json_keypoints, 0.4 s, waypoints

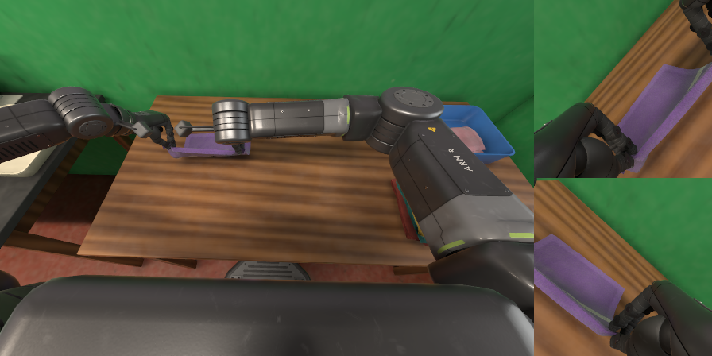R 439 97 127, 0 0 -100, 100 8 0, 0, tips 15 36 126, 25 50 126, 5 53 126, -10 43 56, -22 42 51. L 446 305 131, 0 0 -100, -95 31 0, 0, tips 13 -40 125, 25 -49 125, 6 -52 126, -10 -43 56, -22 -42 51. Base. Camera 80 5 568, 50 1 -86, 2 -100 0
{"right": {"points": [438.8, 96.4, 247.0, 429.0, 95.7, 127.0, 449.1, 97.3, 127.0], "thumb": [14.6, 36.4, 125.7], "index": [25.3, 50.3, 125.7], "middle": [5.4, 52.8, 125.7], "ring": [-10.5, 42.7, 55.9], "little": [-21.9, 42.0, 51.0]}, "left": {"points": [445.1, 305.4, 251.4, 436.1, 308.3, 131.4, 455.1, 302.1, 131.5], "thumb": [13.4, -39.7, 125.1], "index": [24.5, -48.6, 125.2], "middle": [6.1, -52.1, 126.1], "ring": [-10.3, -43.1, 55.9], "little": [-22.0, -42.2, 50.6]}, "base": [0.0, 0.0, 0.000]}

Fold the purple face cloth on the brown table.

{"right": {"points": [441.4, 72.2, 304.5, 431.5, 71.3, 184.5, 451.4, 73.3, 184.5], "thumb": [20.2, 77.6, 104.7], "index": [17.7, 31.4, 117.2], "middle": [4.9, 35.3, 115.7], "ring": [-10.6, 42.4, 55.9], "little": [-21.3, 41.1, 51.6]}, "left": {"points": [443.7, 283.8, 307.4, 434.5, 285.3, 187.3, 454.0, 281.2, 187.4], "thumb": [19.6, -77.4, 104.8], "index": [18.5, -31.6, 117.2], "middle": [4.2, -33.8, 115.3], "ring": [-10.8, -43.5, 55.4], "little": [-21.3, -41.3, 51.3]}}
